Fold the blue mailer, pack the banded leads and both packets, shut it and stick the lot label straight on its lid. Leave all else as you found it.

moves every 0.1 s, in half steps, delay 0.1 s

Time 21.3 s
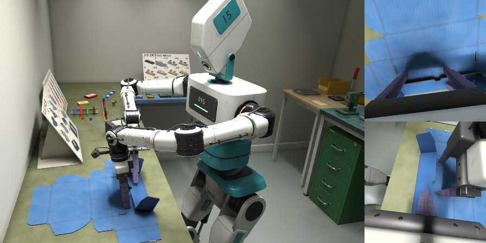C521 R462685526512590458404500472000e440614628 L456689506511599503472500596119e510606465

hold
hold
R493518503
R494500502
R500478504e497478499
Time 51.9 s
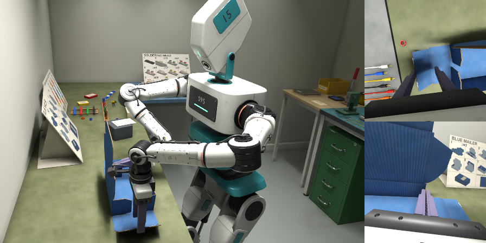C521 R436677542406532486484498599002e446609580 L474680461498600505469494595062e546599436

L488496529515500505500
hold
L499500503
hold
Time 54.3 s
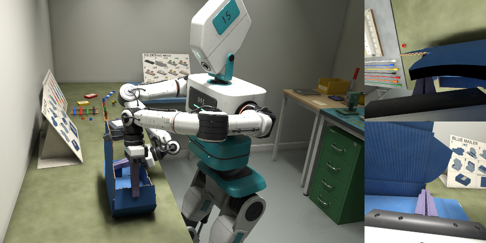C521 R436677542407532485484498599002e446609580 L469664476509595472470530591002e525587451

L482488546
L486494538
L492498523
hold
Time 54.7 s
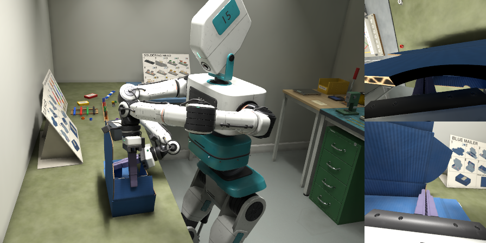C521 R436677542407532485484498599002e446609580 L466661485511594467471535589002e516585460

L495502504
hold
L495502504503502501540
L496502502503502501540
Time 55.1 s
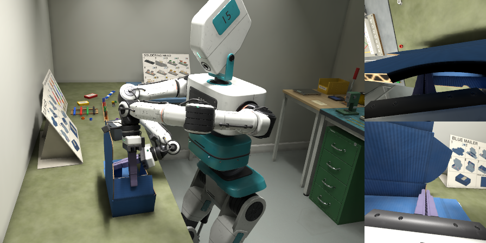C521 R436677542407532485484498599002e446609580 L466662485511594467471535589002e516585460

L496500502503500501540
L496500502503500501540
L498502501500502500540
L499504498500502500522
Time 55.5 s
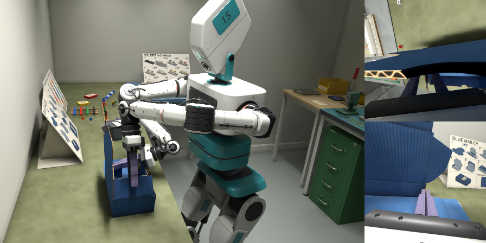C521 R436677542407532485484498599002e446609580 L466661486510594468471534589048e516585460

hold
hold
L498500496502500499500
L504492483512500502500
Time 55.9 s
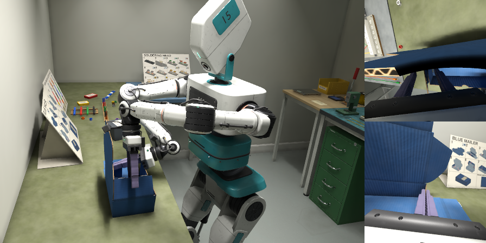C521 R436677542407532485484498599002e446609580 L466661485510594468471534590060e516585460

L509482464522500506500
L518476439525500509500
L525474418525500509500
L528480406527500508500
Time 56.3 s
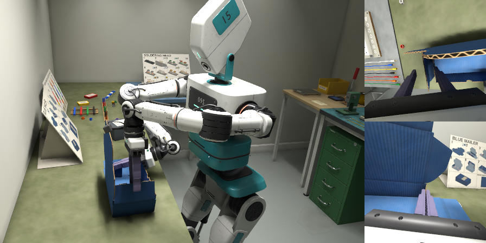C521 R436677542407532485484498599002e446609580 L469657475505598483470518594060e527585449

L530492404526500506500e595516446
L528510406522500506500e585520459
L525526414520500507500
L520546433519500505500
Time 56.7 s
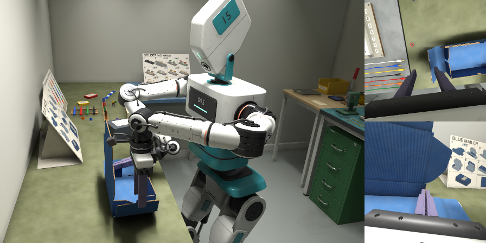C521 R436677542407532485484498599002e446609580 L476656455499600502470498595060e547589437

L513558453517498504500
L503556481512498504500
L495544509508500503500
L485524532505500502500
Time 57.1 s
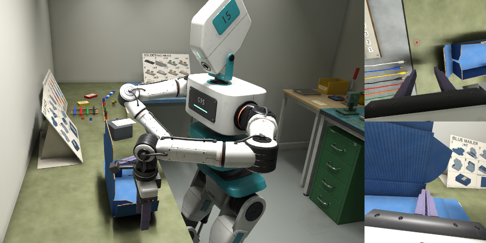C521 R436677542407532485484498599002e446609580 L479668447496599514469485594060e556597433

L480506547505500502500
L481502549513500505500e496500502
L484504545523500508500
L484506541525500509500
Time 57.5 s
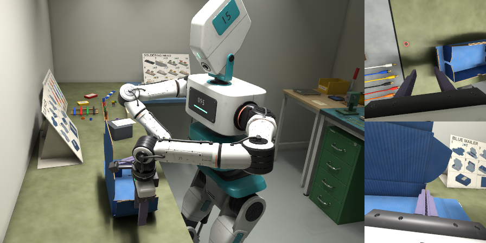C521 R436677542407532485484498599002e446609580 L475670457492597522470477593059e554599433

L484506539525500509500
L486508538527500508500
L487510536529500508500
L487512536527500508500
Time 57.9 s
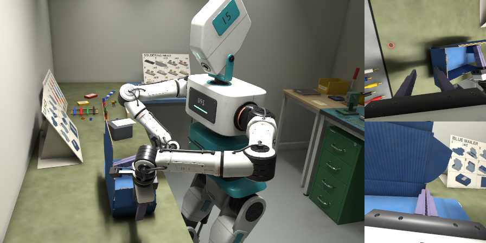C521 R436677542407532485484498599002e446609580 L472671466486590541472456586059e556604433

L486512538528500510500
L481514549530500509500
L480514556527500508500
L480506556510500504500e484508504
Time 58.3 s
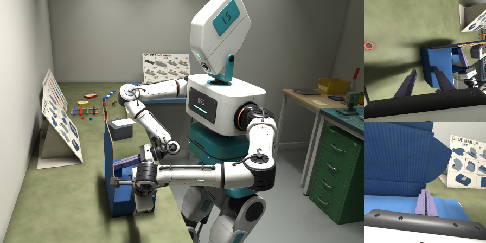C521 R436677542407533485484498599002e446609580 L469673475480577560476436573060e557611433

L482500551492500497500
L483500548477502492500
L483504544469502489500
L490512528472500490500
